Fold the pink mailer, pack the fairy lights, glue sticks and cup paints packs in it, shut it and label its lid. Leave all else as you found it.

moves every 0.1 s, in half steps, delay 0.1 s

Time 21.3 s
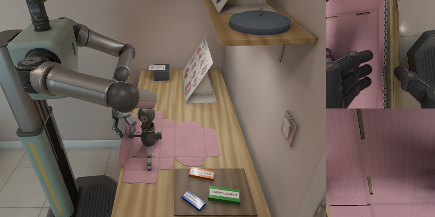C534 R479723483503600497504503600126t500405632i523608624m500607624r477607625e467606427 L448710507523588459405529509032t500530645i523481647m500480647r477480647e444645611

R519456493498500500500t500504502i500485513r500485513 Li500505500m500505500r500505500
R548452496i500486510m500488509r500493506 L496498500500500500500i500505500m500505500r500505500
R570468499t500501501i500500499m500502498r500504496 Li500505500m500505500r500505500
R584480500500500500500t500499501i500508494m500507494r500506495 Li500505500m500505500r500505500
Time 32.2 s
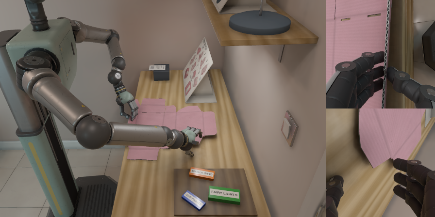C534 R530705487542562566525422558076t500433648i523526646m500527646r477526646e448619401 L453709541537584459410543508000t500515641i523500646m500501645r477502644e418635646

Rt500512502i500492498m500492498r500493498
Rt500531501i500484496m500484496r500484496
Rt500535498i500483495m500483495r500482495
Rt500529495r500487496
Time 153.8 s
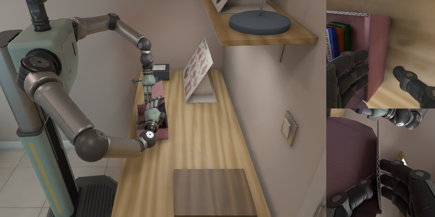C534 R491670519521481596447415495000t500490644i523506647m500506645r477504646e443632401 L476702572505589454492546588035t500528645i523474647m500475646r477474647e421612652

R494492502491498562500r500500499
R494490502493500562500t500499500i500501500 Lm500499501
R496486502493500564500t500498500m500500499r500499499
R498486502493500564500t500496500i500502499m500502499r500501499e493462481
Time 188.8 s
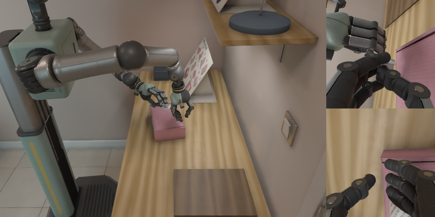C534 R518689514513599502402514486013t500483645i523515647m500515646r477514646e472584456 L495680531574527439461592494000t500503644i523504644m500491649r477501644e397659638

hold
L494498498500502500500
Rr500499500
Rr500503501 Li500501500m500515493r500501500
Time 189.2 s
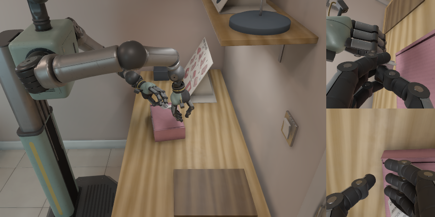C534 R519689514514599502402514486013t500483645i523515647m500515646r477511645e472584456 L495679531570527434460591494000t500502643i523504644m500490649r477501644e398657640

Rr500504501
Rr500504501
hold
R496500500 L498500496
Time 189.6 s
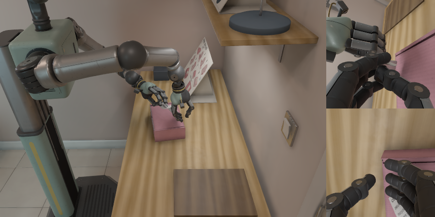C534 R519689514514599502402514486013t500483645i523515647m500515646r477514646e472584456 L495679531570527434460591494000t500502643i523505644m500491649r477501644e398657640

hold
hold
R498498498
hold
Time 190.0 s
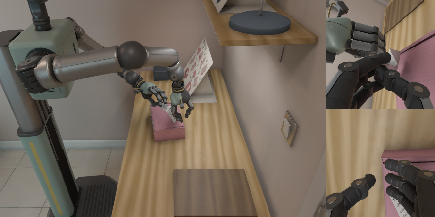C534 R518689514514599502402514486013t500483645i523515647m500515646r477515646e472584456 L495679531570527434460591494000t500502643i523505644m500491649r477502644e398657640

L498498498504490498500
L498496498508480499500
L496496496510476499500
L498496494510474497500
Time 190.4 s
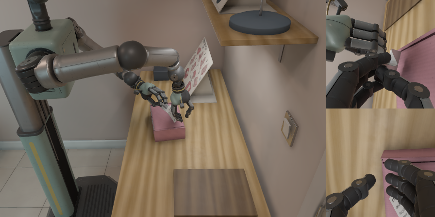C534 R518689514514599502402514486013t500483645i523515647m500515646r477515646e472584456 L495679531575528440461592494000t500502643i523505644m500491649r477502644e397660638

L498496494510474497500
L498496496510474499500
L498496496510474499500
L498498496512474499500
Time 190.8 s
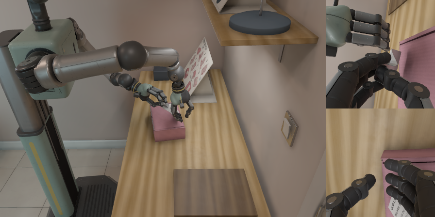C534 R518689514514599502402514486013t500483645i523515647m500515646r477515646e472584456 L496679530585531458463593494000t500502643i523505644m500491649r477502644e395669628

L498498496512474497500
L498496496510474497500e501544408
L498498496510472497500
L498498496512474499500
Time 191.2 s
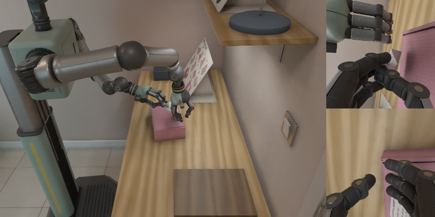C534 R518689514514599502402514486013t500483645i523515647m500515646r477515646e472584456 L496679530591533477465593494000t500502643i523505644m500491649r477502644e393679611

L498498496508482499500
Lt500493497m500516493
hold
hold
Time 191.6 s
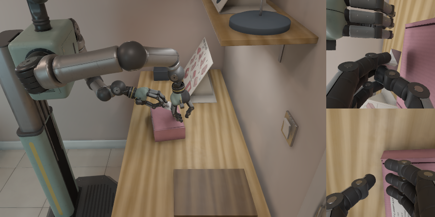C534 R518689514514599502402514486013t500483645i523515647m500515646r477515646e472584456 L495679530594533490466594495000t500502643i523505644m500491649r477502644e393684597

hold
hold
L498496500
hold
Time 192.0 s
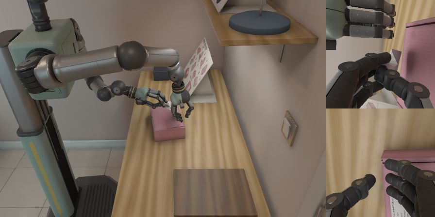C534 R518689514514599502402514486013t500483645i523515647m500515646r477515646e472584456 L496679530594533490466594495000t500502643i523505644m500491649r477502644e393684597

hold
Lt500504500i500496501m500500499r500495502
Lt500503498i500497500r500496500
Li500497500r500496500
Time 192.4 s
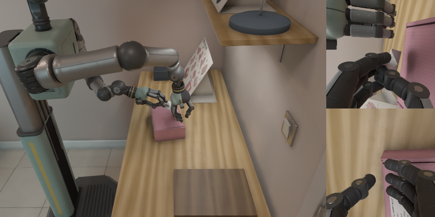C534 R518689514514599502402514486013t500483645i523515647m500515646r477515646e472584456 L496679530594533490466594495000t500503643i523504644m500490649r477500644e393684597

Lt500503498i500497500r500496500
Lt500505499i500497500r500495501
Lt500505501i500496500r500494501
Lt500504503i500496501r500494502
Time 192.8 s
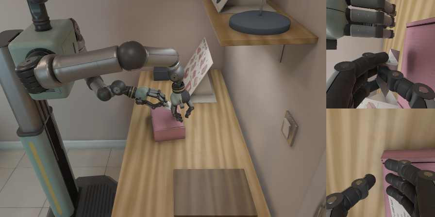C534 R518689514514599502402514486013t500483645i523515647m500515646r477515646e472584456 L496679530594533490466594495000t500506641i523501644m500491648r477496644e393684597

Lt500497501i500495501r500494501
Lt500494500i500495501r500495501
Lt500494500i500495501r500496501
Lt500494500i500494502
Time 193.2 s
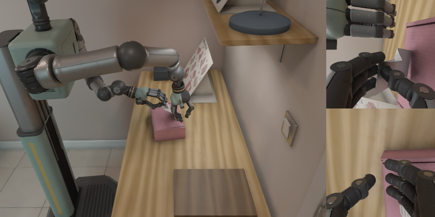C534 R518689514514599502402514486013t500483645i523515647m500515646r477515646e472584456 L496679530594533490466594495000t500507643i523496644m500491648r477489646e393684597

Li500494501
Lt500497500m500501499
Lt500501500i500496499
Lt500504500i500496500
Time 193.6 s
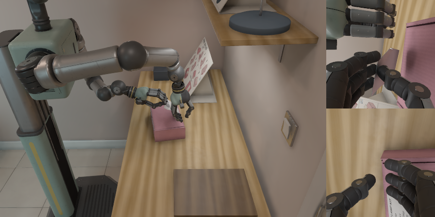C534 R518689514514599502402514486013t500483645i523515647m500515646r477515646e472584456 L496679530594533490466594495000t500503644i523490646m500489649r477487647e393684597

Lt500505499i500495500m500501499
Li500494501
Lt500504499i500494501
Li500494501
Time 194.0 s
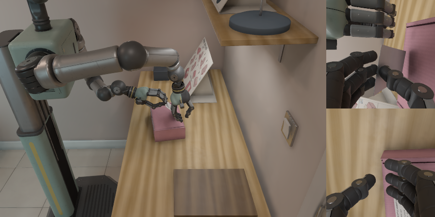C534 R518689514514599502402514486013t500483645i523515647m500515646r477515646e472584456 L496679530594533490466594495000t500507643i523485646m500490648r477487647e393684597

Lt500501500
Lt500498501
Lt500494500
hold
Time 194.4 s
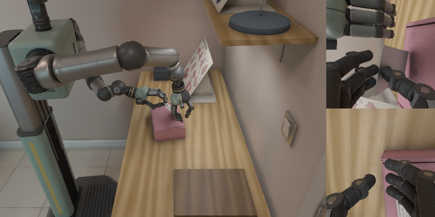C534 R518689514514599502402514486013t500483645i523515647m500515646r477515646e472584456 L496679530594533490466594495002t500509643i523480646m500490647r477487647e393684597

Lt500494500
Lt500495500
Lt500498500
L502498504492506499500t500501501m500501499
